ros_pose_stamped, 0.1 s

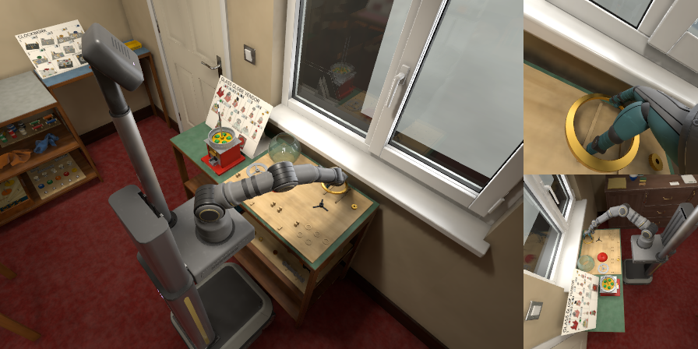R 645 -132 865, 5 31 -95, 99 -17 0, 79, tips 13 -5 105, 20 86 105, 5 86 106. Base. Camera -232 -569 1920, 46 49 -74, 73 -68 0
pose: {position: {x: 0.6446, y: -0.1317, z: 0.8646}, orientation: {x: -0.756, y: -0.636, z: -0.121, w: 0.100}}
gripper: {position: 0.0788}
thumb: {thumb_x: 0.0126, thumb_y: -0.0052, thumb_z: 0.1046}
index: {index_x: 0.0196, index_y: 0.0863, index_z: 0.1052}
middle: {middle_x: 0.0052, middle_y: 0.0862, middle_z: 0.1058}
base: {forward: 0.0000, left: 0.0000, turn_left: 0.000}

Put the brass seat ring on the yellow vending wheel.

pose: {position: {x: 0.6229, y: -0.0744, z: 0.9132}, orientation: {x: -0.753, y: -0.639, z: -0.120, w: 0.101}}
gripper: {position: 0.0806}
thumb: {thumb_x: 0.0175, thumb_y: -0.0383, thumb_z: 0.0866}
index: {index_x: 0.0201, index_y: 0.0899, index_z: 0.1036}
middle: {middle_x: 0.0035, middle_y: 0.1216, middle_z: 0.0892}
